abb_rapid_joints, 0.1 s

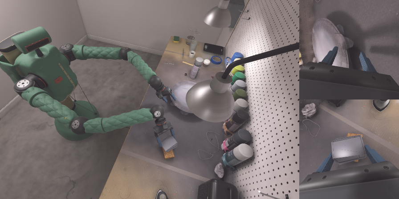R joints 88 17 -66 47 -147 88 62, 1163 -280 72, 51 -45 -73, -65 -76 2, 93. L joints 94 18 -81 64 -122 74 -39, 1108 52 69, 64 4 -77, -76 -4 -64, 68. Torso joints 458. Camera 1127 -676 985, -15 59 -80, 95 31 5
T_ROB_R: MoveAbsJ [88.5,17.5,-65.6,47.4,-147.4,87.5,62.3], vmax, fine, tool0;
T_ROB_R: g_MoveTo 92.8;
T_ROB_L: MoveAbsJ [94.0,18.0,-81.4,64.2,-122.2,74.0,-38.6], vmax, fine, tool0;
T_ROB_L: g_MoveTo 68.0;
Set_torso [458.5];

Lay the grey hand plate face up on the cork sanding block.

T_ROB_R: MoveAbsJ [91.5,15.2,-73.3,40.6,-143.7,87.8,70.2], vmax, fine, tool0;
T_ROB_R: g_MoveTo 82.9;
T_ROB_L: MoveAbsJ [93.4,17.7,-81.3,63.3,-122.7,73.3,-38.9], vmax, fine, tool0;
Set_torso [457.6];
